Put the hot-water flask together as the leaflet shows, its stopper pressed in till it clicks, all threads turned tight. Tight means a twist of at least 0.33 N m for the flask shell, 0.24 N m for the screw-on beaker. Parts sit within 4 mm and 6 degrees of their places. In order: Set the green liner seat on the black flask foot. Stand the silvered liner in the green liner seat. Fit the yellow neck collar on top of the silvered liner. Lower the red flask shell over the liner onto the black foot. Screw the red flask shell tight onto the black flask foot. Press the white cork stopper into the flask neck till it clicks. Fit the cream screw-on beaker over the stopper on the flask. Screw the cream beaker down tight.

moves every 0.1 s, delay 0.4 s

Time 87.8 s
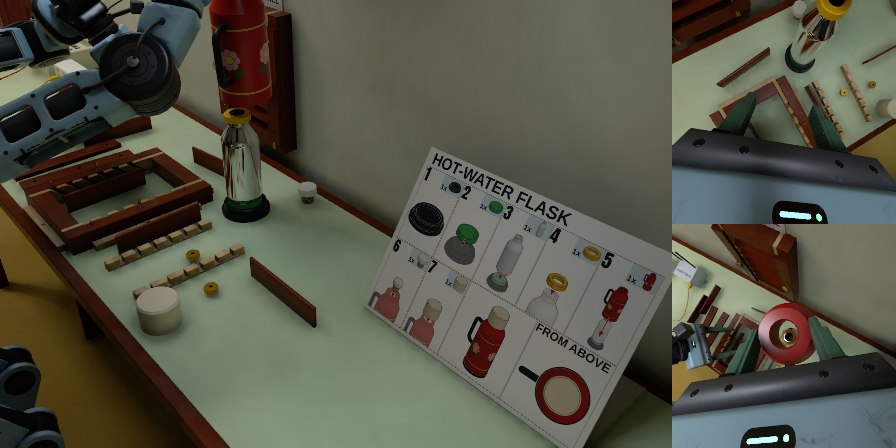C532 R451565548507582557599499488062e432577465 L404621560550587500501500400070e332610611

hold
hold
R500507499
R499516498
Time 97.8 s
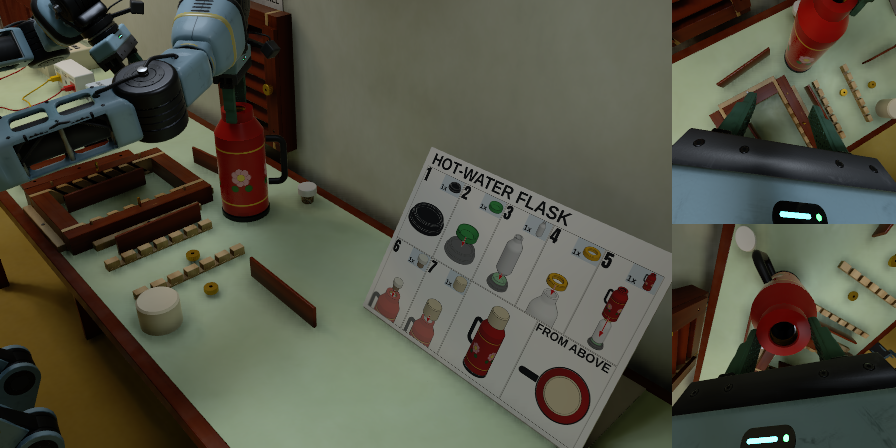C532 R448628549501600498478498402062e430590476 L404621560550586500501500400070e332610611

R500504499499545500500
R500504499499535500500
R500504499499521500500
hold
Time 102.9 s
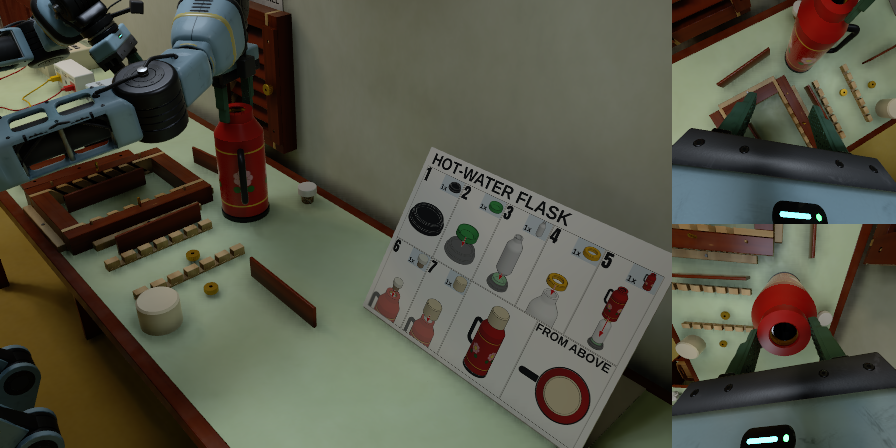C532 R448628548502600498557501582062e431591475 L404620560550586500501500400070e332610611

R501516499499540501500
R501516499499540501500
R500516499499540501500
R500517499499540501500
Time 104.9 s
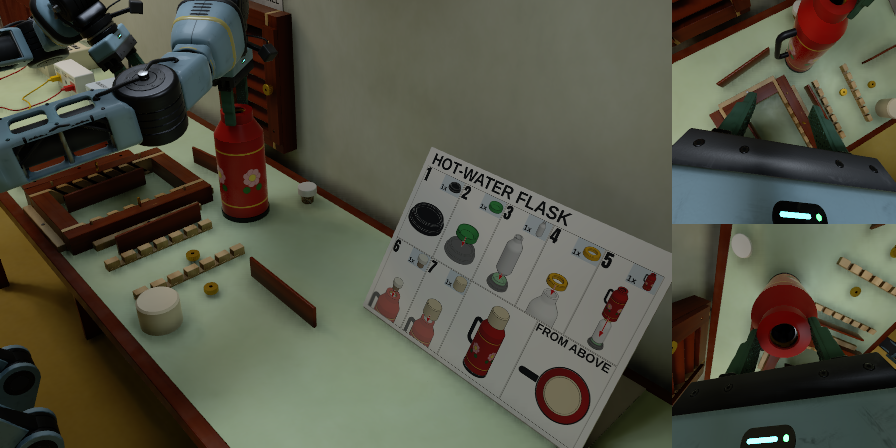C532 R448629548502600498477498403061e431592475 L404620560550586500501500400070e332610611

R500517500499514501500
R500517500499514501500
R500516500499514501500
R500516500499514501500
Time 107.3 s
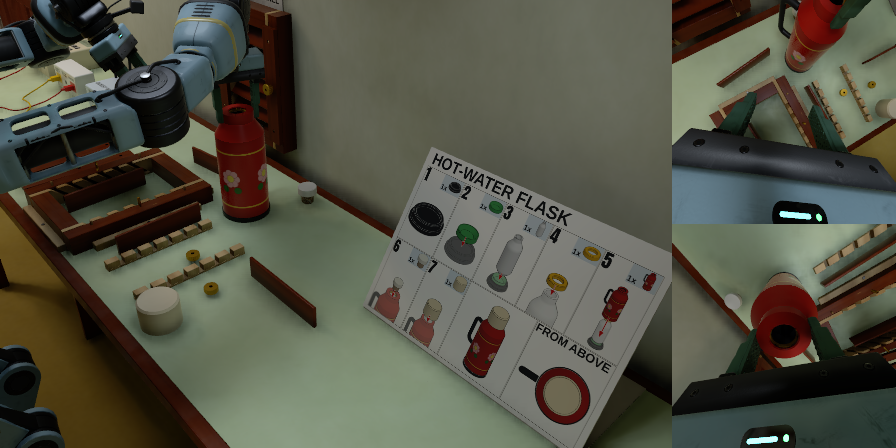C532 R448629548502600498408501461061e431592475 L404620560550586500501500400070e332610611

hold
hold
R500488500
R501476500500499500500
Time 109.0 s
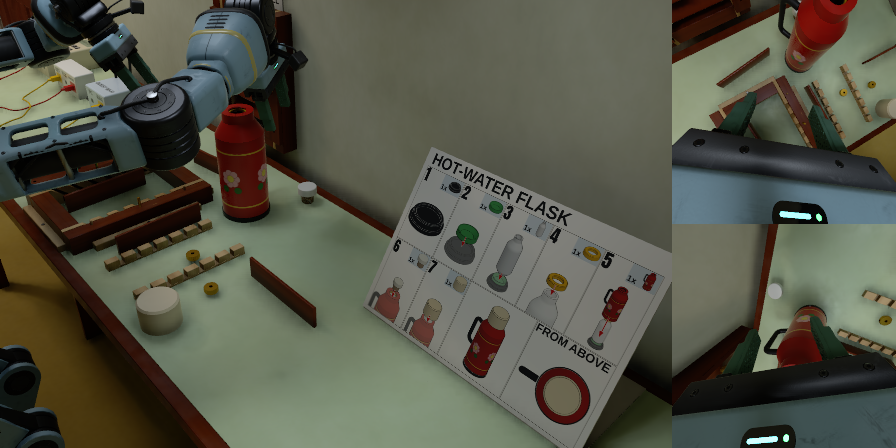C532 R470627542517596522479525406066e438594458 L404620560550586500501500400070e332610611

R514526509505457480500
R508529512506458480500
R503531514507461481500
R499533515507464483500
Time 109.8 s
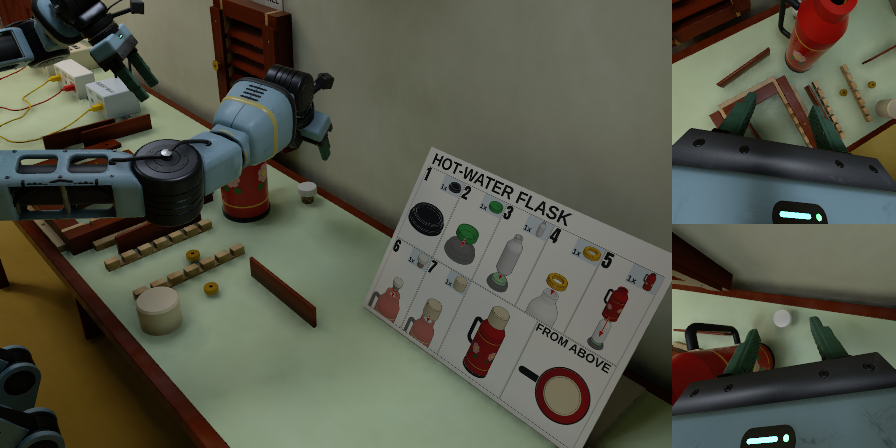C532 R483648548511582556593512465066e440612449 L404621560550586500501500400070e332610611

hold
hold
hold
R498509508500496500500
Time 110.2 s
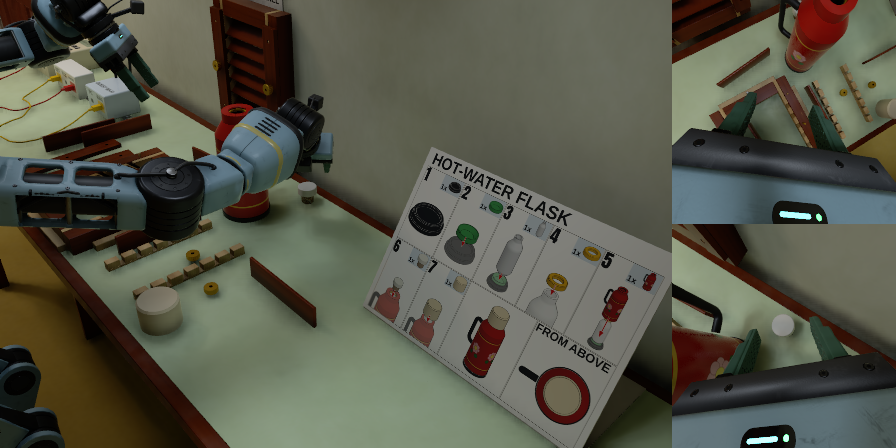C532 R482660554502577564600500497066e437620453 L404621560550587500501500400070e332610611

R495518515500493500500
R494525515500493500500
R497524509500495499500
R499521503
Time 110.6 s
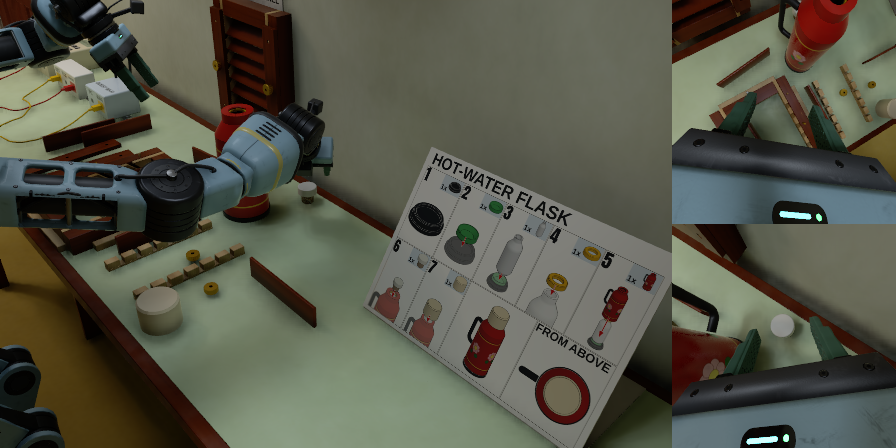C532 R482662555501577564600500498066e437621454 L404620560550586500501500400070e332610611

R500515501500499500500
R500508500
R500503500
hold
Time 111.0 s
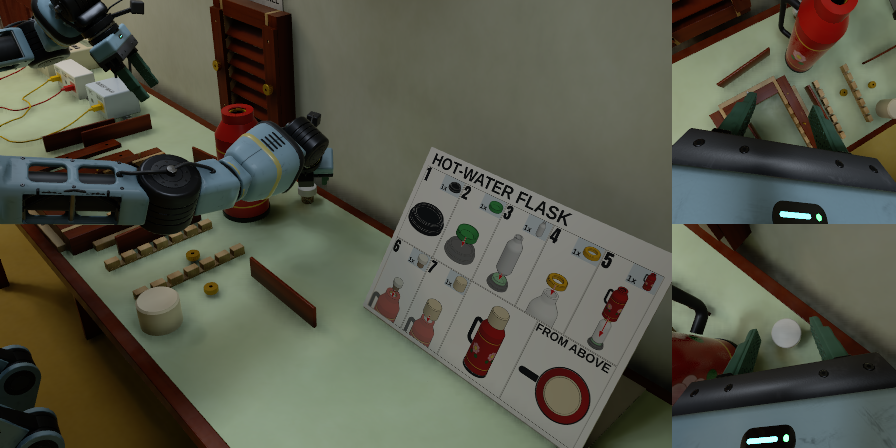C532 R479672560495576564600500508066e434624464 L404621560550587500501500400070e332610611

hold
R500500500499500500460
hold
hold
hold
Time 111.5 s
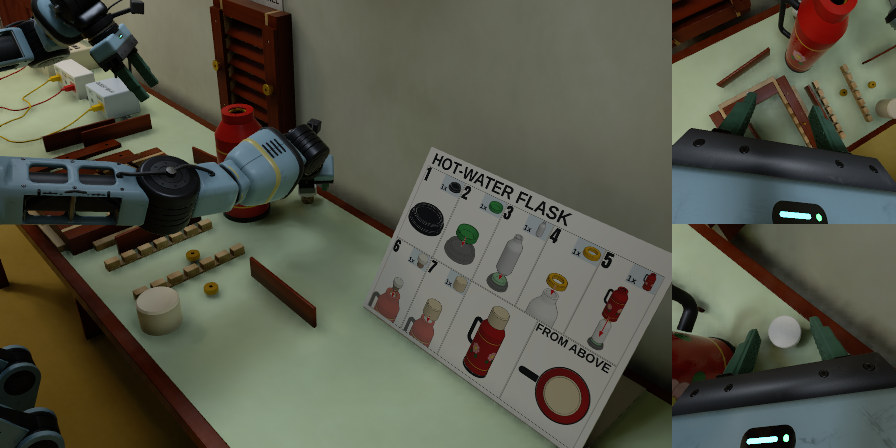C532 R480675560495576564600500508066e432625465 L404621560550586500501500400070e332610611

hold
hold
R500494500
R500482499
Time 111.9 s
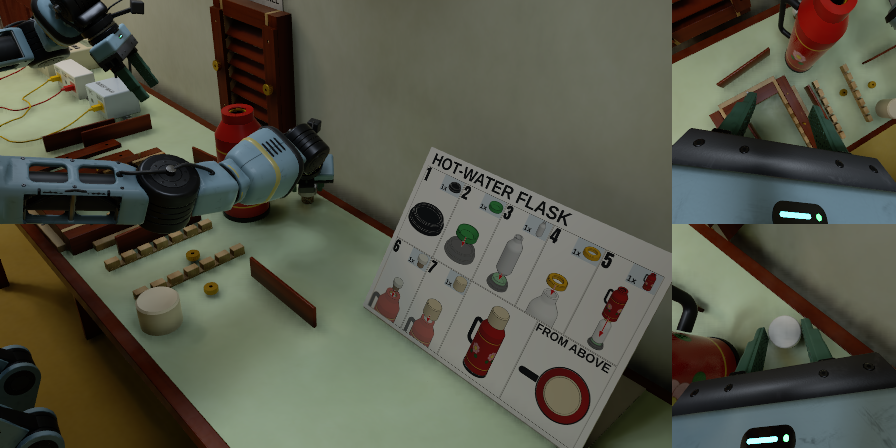C532 R480675560495577564600500508040e432625466 L404621560550586500501500400070e332610611

R501469493501501500500
R502459483501503500500
R502454472500506501500
R501452465500509501500
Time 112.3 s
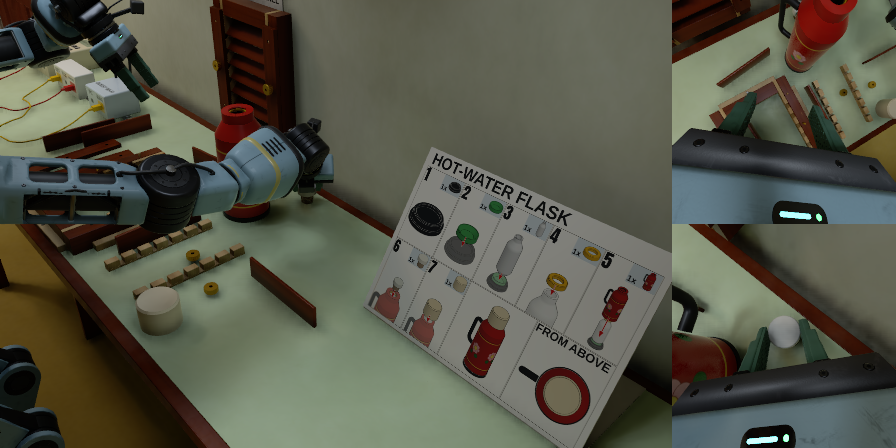C532 R480674560495577564600500508039e432625466 L404621560550587500501500400070e332610611

R496452464500512501500
R490452466500514501500
R483454470500516501500
R476456476500516501500e501475466
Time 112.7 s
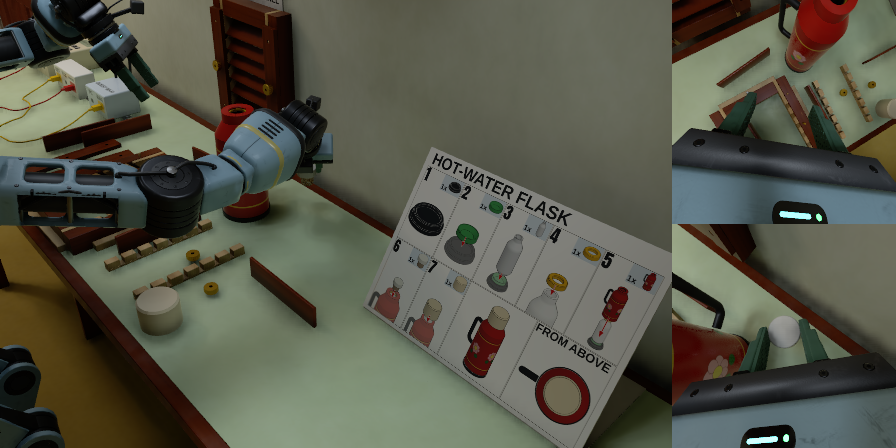C532 R481658553498577564600500503039e438619453 L404621560550586500501500400070e332610611

R470458485500515501500
R463460492500515501500
R457465498499515501500
R453467504499515501500
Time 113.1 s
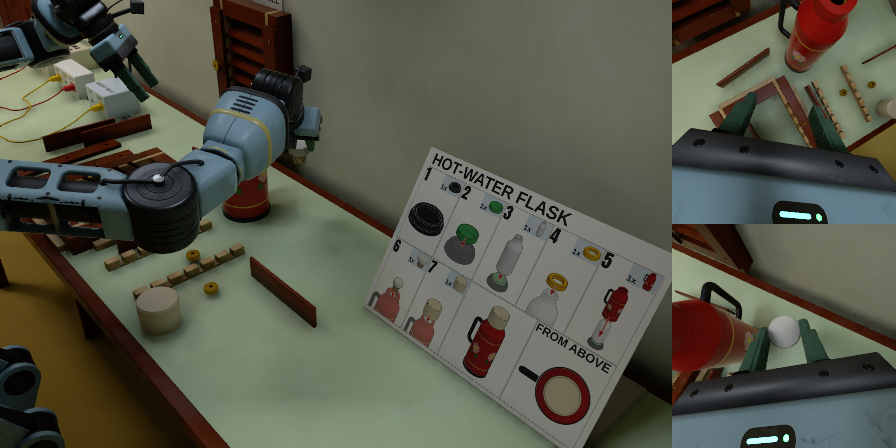C532 R477638538512577563598500481039e441611432 L404621560550586500501500400070e332610611

R454472509500512501500
R458478511500509501500
R467488509499506501500
R478498506
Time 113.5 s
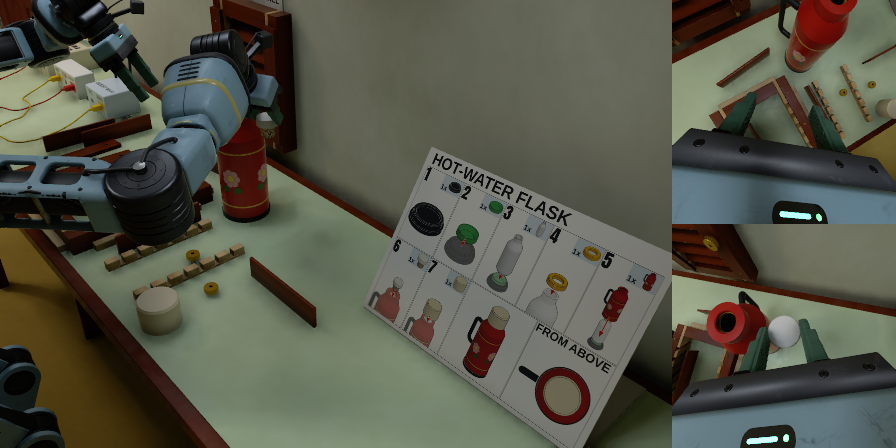C532 R463621533527577558591499459039e440601426 L404621560550587500501500400070e332610611

R489503503500501500500
R496502501
R499501501
hold
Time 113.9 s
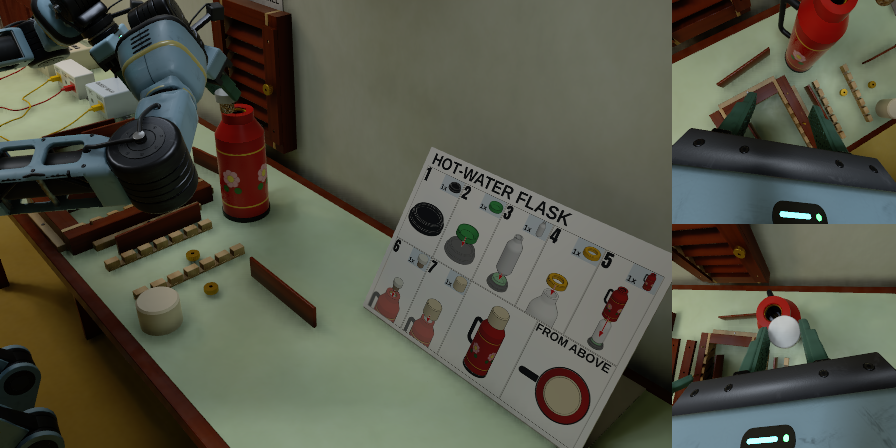C532 R445611536535577554584499446039e441594434 L404621560550587500501500400070e332610611

hold
hold
R505501509
R511502519
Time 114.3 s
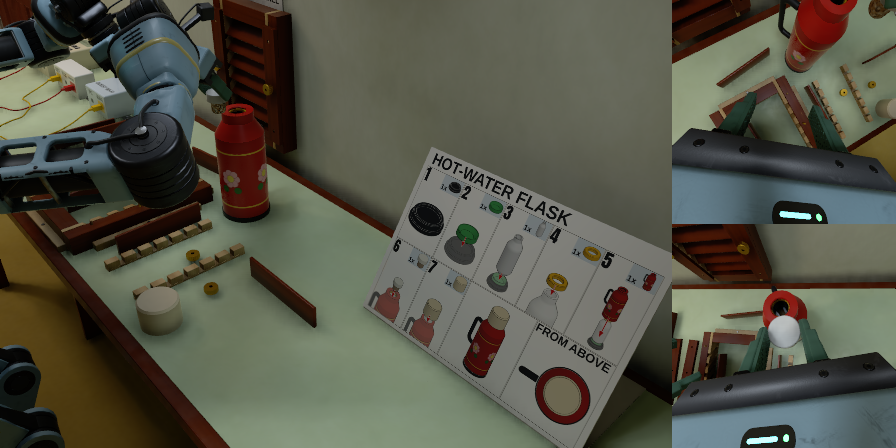C532 R442612537536577553583499445039e441594435 L404621560550587500501500400070e332610611

R515503525
R516504526
R512509519501500500500
R506515509
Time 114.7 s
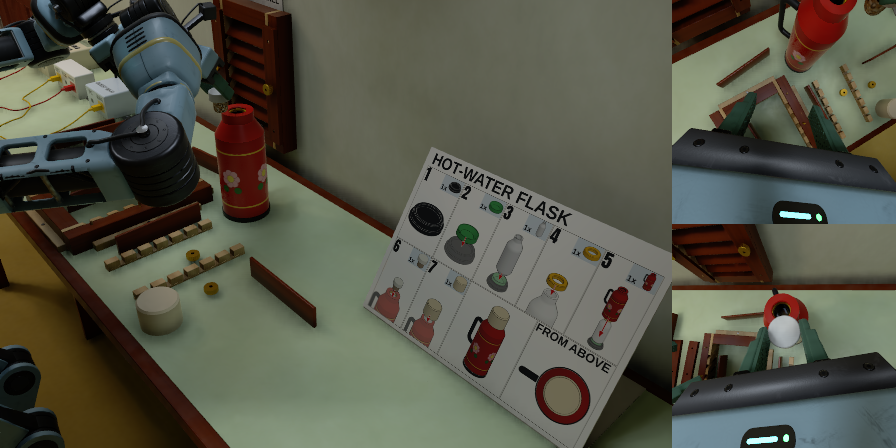C532 R444612539536577553583500445039e441594436 L404620560550586501501500400070e332610611

R502517502
R501515500e501505496
R500513500
R500510500
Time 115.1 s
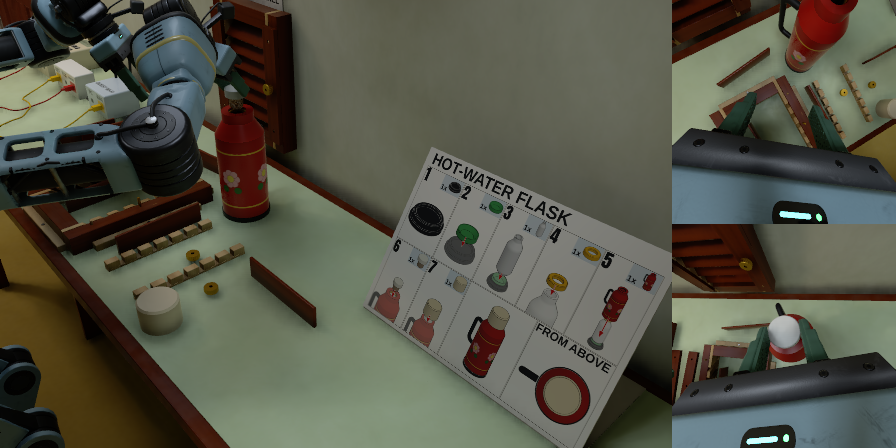C532 R449615549535577553583500445039e440596445 L404621560550587500501500400070e332610611

R500505500
hold
hold
R500504500
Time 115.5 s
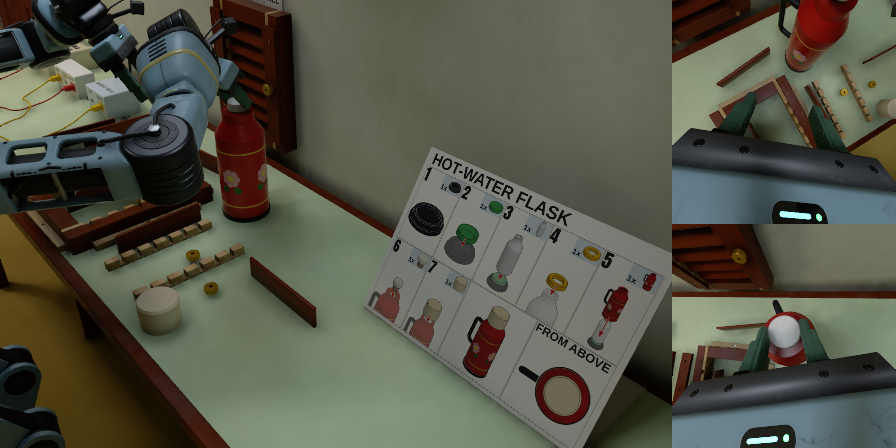C532 R449622549535576554584500445039e441599444 L404621560550587500501500400070e333610611

R500506500
R500509500
R500512500
R500514500
R500516500
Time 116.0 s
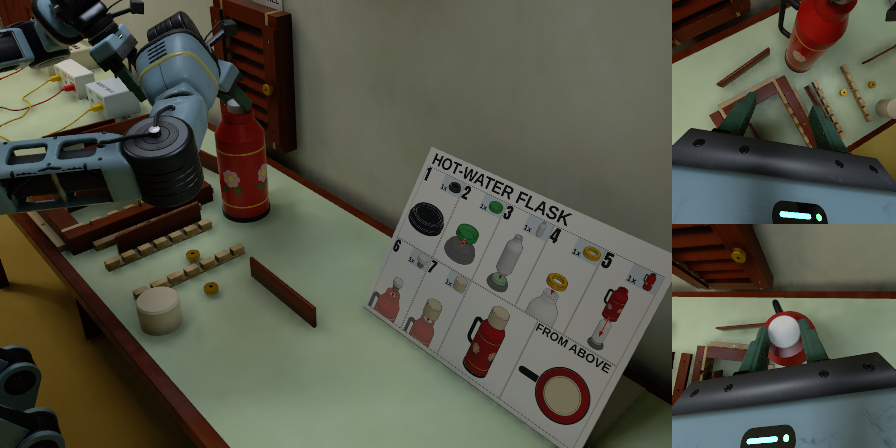C532 R449622549536576554584500445039e441599444 L404621560550586500501500400070e333610611

R501517500
R501518500
hold
hold
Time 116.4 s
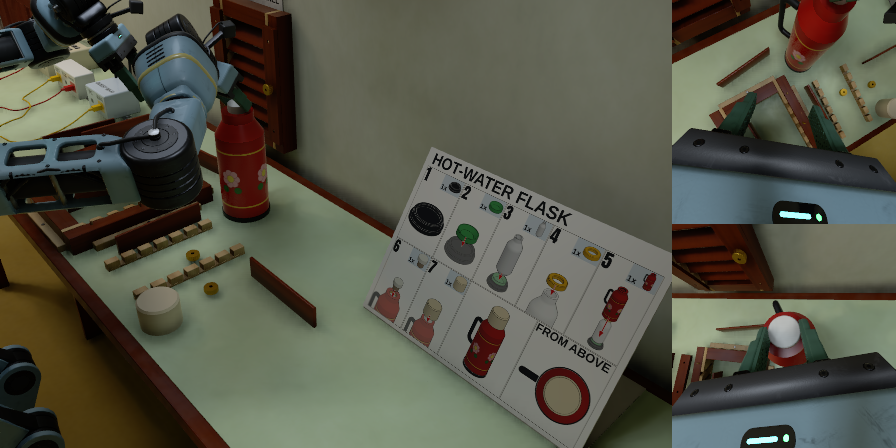C532 R449622549537575555584500445039e441600443 L404620560550586500501500400070e333610611

R501511499
R501505499
R502502500
R502499499
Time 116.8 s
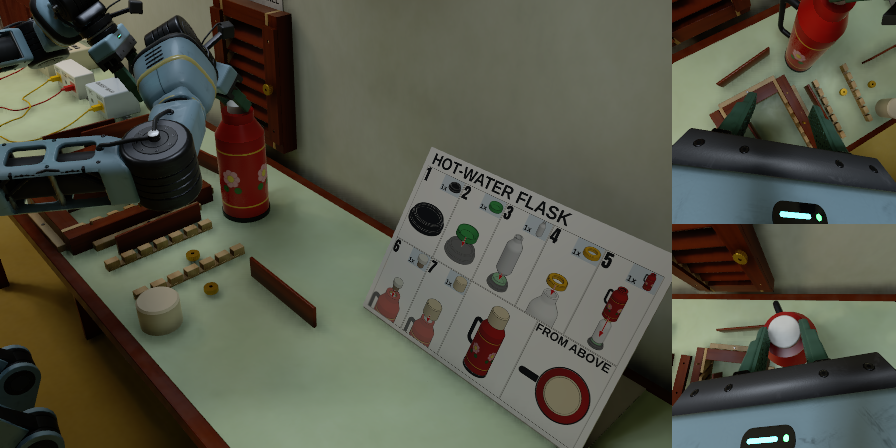C532 R449622549537574556584500445039e441600443 L404620560550586500501500400070e333610611

R501499499
hold
hold
R500499500500500500523
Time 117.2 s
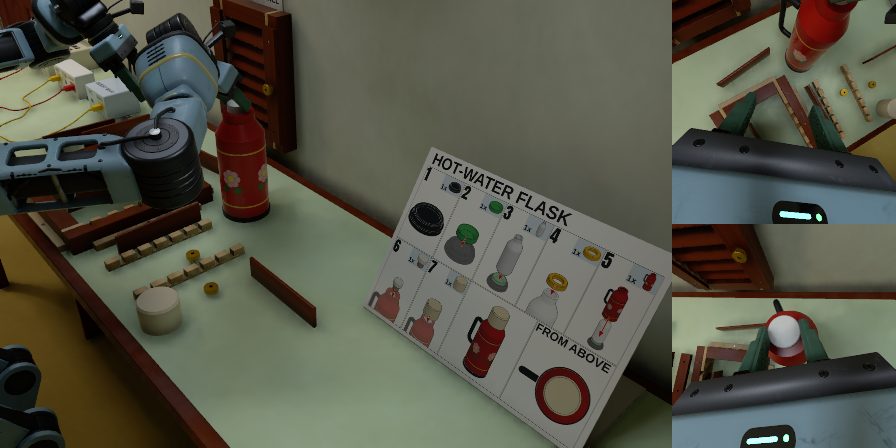C532 R449622549536576555584500445039e441600444 L404621560550587500501500400070e333610611

hold
hold
hold
R500501500
